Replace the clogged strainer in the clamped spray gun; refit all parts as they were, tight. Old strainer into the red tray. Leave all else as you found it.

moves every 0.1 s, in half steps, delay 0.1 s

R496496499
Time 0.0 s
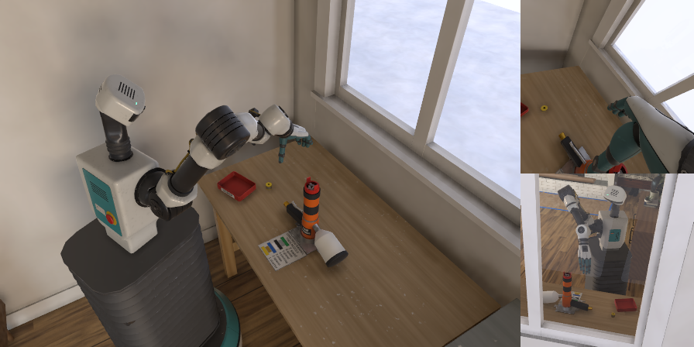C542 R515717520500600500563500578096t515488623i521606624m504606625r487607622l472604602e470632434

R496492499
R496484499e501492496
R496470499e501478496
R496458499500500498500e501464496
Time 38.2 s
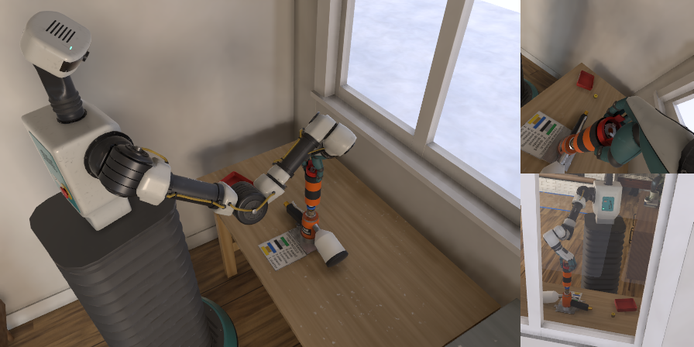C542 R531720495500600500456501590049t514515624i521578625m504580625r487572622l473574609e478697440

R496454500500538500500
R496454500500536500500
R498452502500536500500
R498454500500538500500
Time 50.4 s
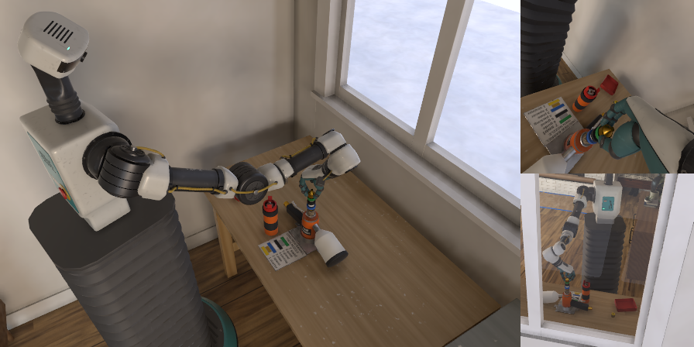C542 R531745494500600500422500563016t514533624i523562624m507565625r490543556l478542551e480686453

hold
hold
R498498502500500500500
hold
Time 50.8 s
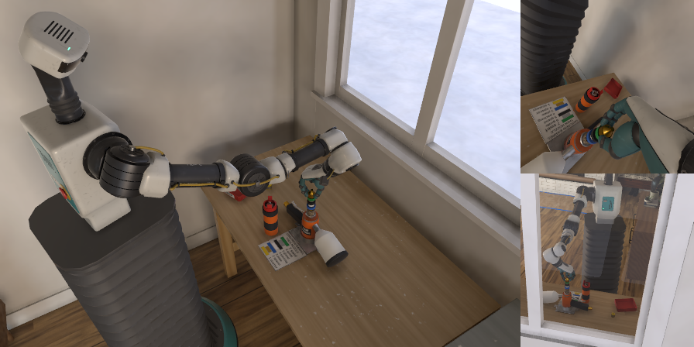C542 R531745494500600500419501558016t514533624i523562624m507565625r490543556l478542551e481684455

hold
hold
R498496508500504500500t499512496i500496499m499492497
R498494510500510500500t500502500i500499500m500499500
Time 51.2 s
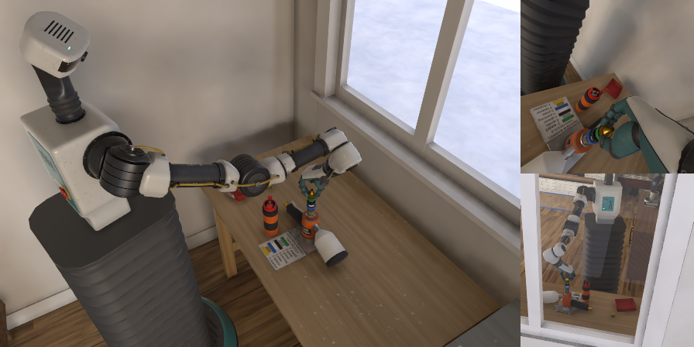C542 R531745494500600500418501558016t514533624i523562624m507566625r490543556l478542551e481684455

R500496510500526500500t500498500i500502500m500502500
R498496508500544500500t499497500i499504500m500504500
R496496504500562502500t498492500i499507500m500507500r500499502l500499501
R494496500502574502500t499491499i499508500m500505500r500497503l500500503
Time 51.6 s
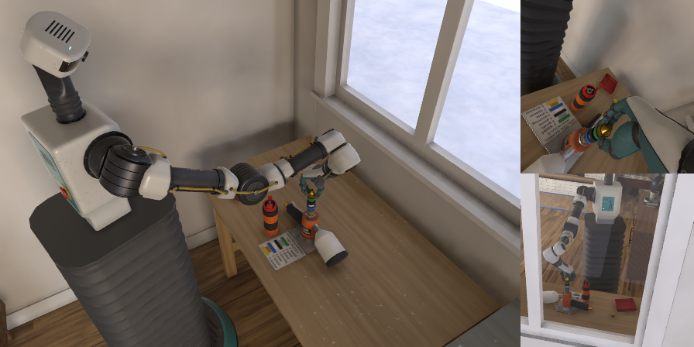C542 R531745495501600499428501570022t515529624i524566625m507568625r490543556l478542551e479691450

R494494498502582500500t500493500i500506501r500498505l500499504
R494496500500596500500t501497500i501502500m499500500l501497504
R496496502500608500500i501500501r500500503l501498504
R496496502502616500500i500499500r500500502l501499503
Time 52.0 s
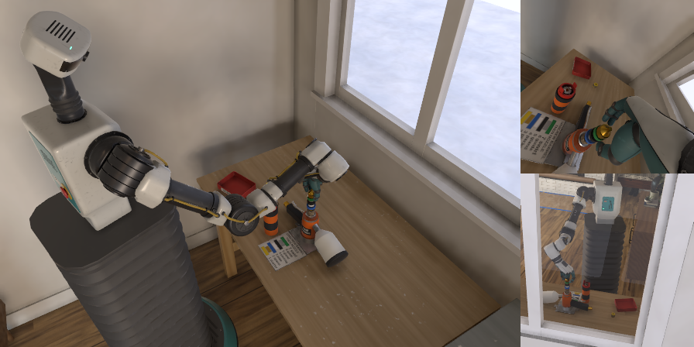C542 R531744495500600499476501597037t514521624i523573625m507573625r490540561l478540555e471707436

R496494504502618498500r500500502
R496496502500618498500r500500502l500500502
R496496502500618500500r500500502
R498496502500618500500r500500502
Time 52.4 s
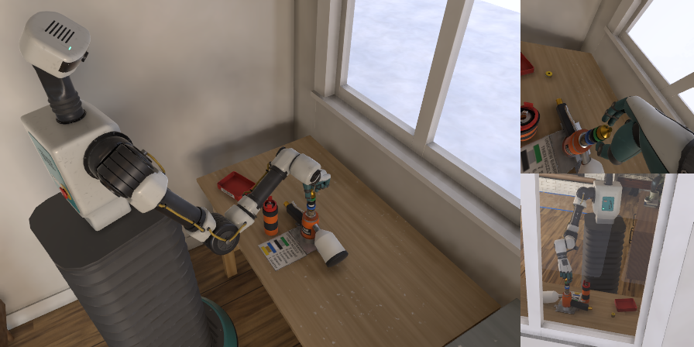C542 R531744495500600500554500584036t515521624i524572625m506572625r490540563l479539558e456718433

R500498502498618500500r500500502
R498498502496618500500
R498498502496618500500
R498496502498618500500
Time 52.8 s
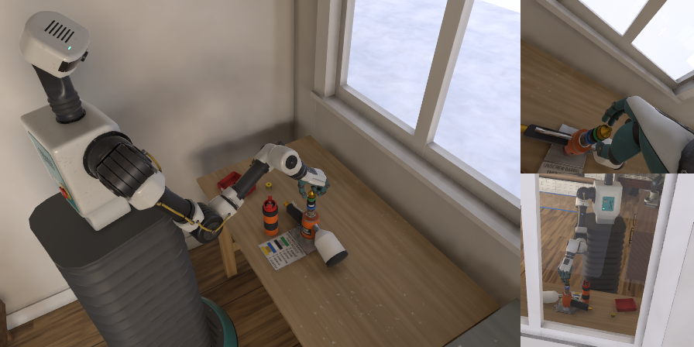C542 R531745495499600501598501520036t515521624i524572625m506572625r490540566l478539559e444720447

R498496502498620500500
R498494502496618500500
R496494504496616500500
R496494502498610500500
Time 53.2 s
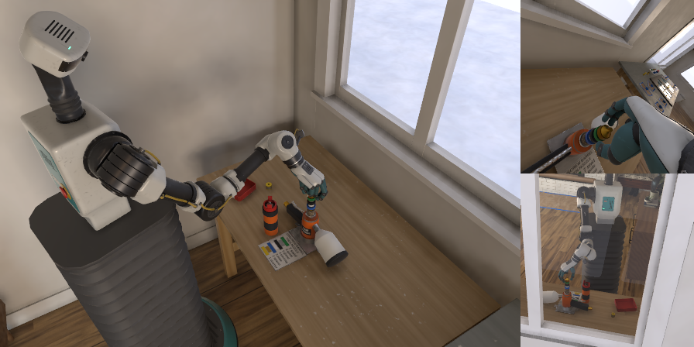C542 R531745495500600501582501443036t515521624i524572625m506572625r490540566l479539559e447712462

R496494500500600500500
R498494498500582500500
R498494498498562500500
R496494498498538500500
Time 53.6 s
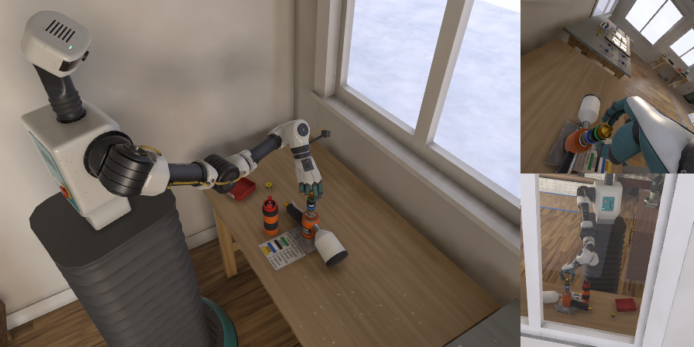C542 R531745496500600500528500404036t515521624i524572625m506572625r490540566l479539559e459695472

R496494500500516500500
hold
hold
hold
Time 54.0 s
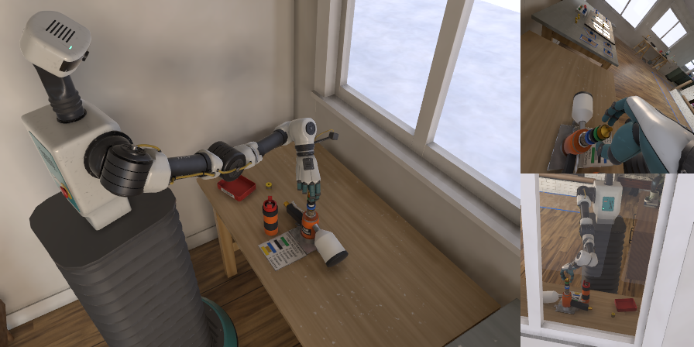C542 R531744496500600500511500401036t515521624i524572625m506572625r490540566l479539559e463688475

hold
R496496500500498500500t500511500i500489500m500489500
R496496500500496500500
R496498500500494500500t500511500i500490500m500490500
Rt501502499i500500499m500499499
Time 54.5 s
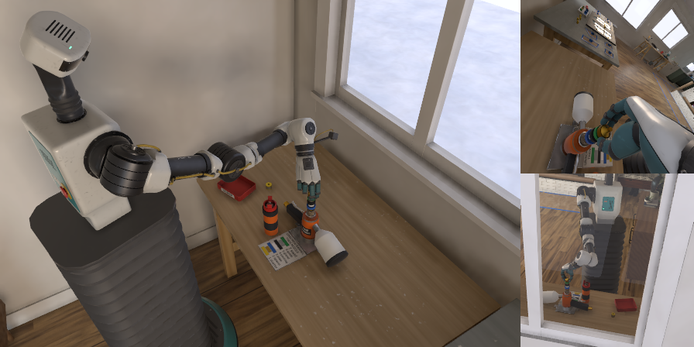C542 R531744496500600500512500401020t515529624i524563626m506564626r490540566l479539559e462689475

R496496500500496500500t501510496i499497498m500496497r500500498l500500498
R496498500500494498500t502518494i498493497m500493496r500500497l501500497
R496496500500478498500t501518494i499492497m500492496
R496496500500458500500t501518494i499491497m499491496r500500497l501501497
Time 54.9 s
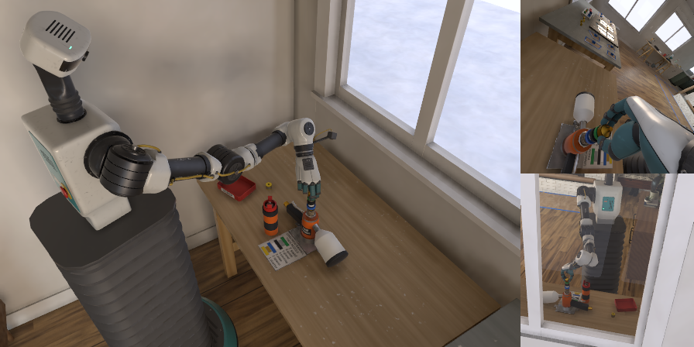C542 R531745496500600500517500401018t516531623i523563625m506564624r490540564l479539557e461690474

R496496498500432500500m499490497r500500497
R498496498500412500500r500500497l500500498
R496496500500396500500r500500497l500500498
R498496500500388500500
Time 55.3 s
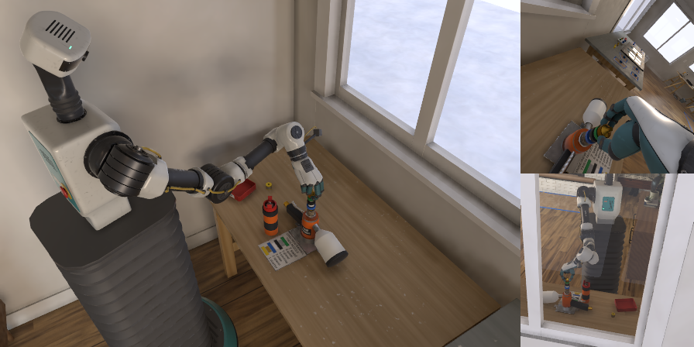C542 R531744496499600500562500421017t516531623i524562624m506563625r491540560l479540554e453704468

R498496500500386498500t500518494r500501497l500501498
R498496498500384498500
R498496500500384500500
R498496500500382500500r499501499l500501499
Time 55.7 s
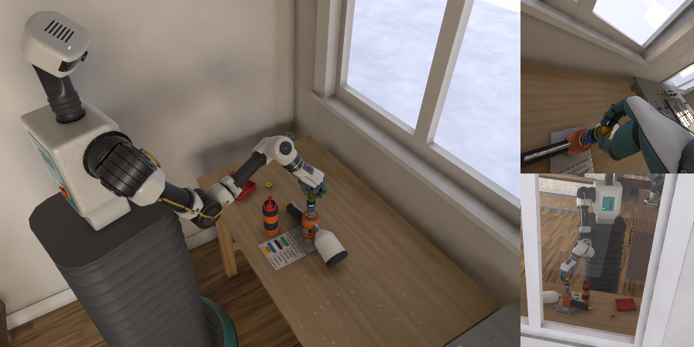C542 R531744496500600500599500488017t516531624i524562624m506563625r491541557l479541552e443717456

R498496500500384500500
R498496500502382500500
R500496500502382500500t499518494i499492498r500502499
R498496500502382500500
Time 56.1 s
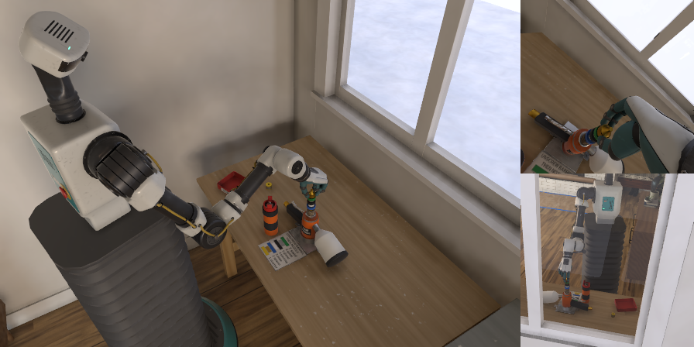C542 R531744495500600499578500563017t516531624i524562624m506563625r490542556l478542551e448721440

R498496502500382502500
R500496502500382502500
R500496502500382502500
R500496502500384502500
